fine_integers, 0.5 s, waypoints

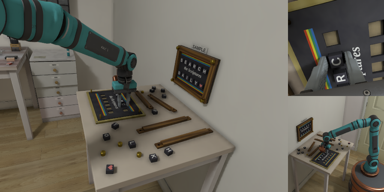R 487 478 804, 0 0 -100, -98 -21 0, 32. Camera 390 -291 1246, 22 87 -45, 97 -20 9
48711,47797,80356,-24402,19780,6,3181

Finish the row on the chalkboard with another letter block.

49333,46189,83053,-24510,19571,23,3181
